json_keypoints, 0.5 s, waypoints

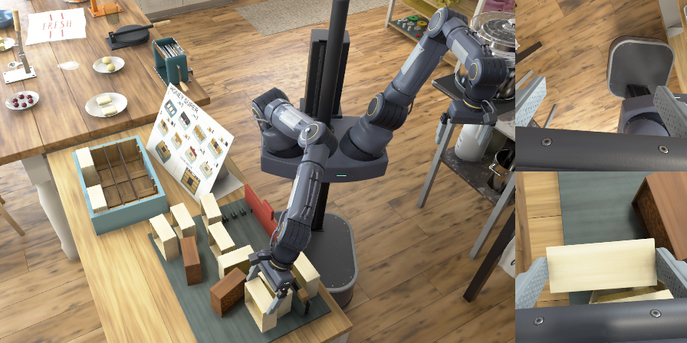R 698 -214 158, 20 -35 -91, -86 -50 0, 107. L 363 331 455, 0 0 -100, 0 -100 0, 110. Base. Camera 1408 -217 1314, -72 -1 -70, -4 100 2
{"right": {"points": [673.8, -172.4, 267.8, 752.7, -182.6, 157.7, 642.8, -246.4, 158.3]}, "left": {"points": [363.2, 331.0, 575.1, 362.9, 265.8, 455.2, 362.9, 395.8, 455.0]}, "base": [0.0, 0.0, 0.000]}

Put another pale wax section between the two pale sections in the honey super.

{"right": {"points": [651.6, -203.0, 382.8, 726.4, -215.5, 272.6, 624.3, -274.7, 273.3]}, "left": {"points": [362.9, 330.8, 575.1, 362.8, 265.8, 455.2, 362.8, 395.8, 455.1]}}
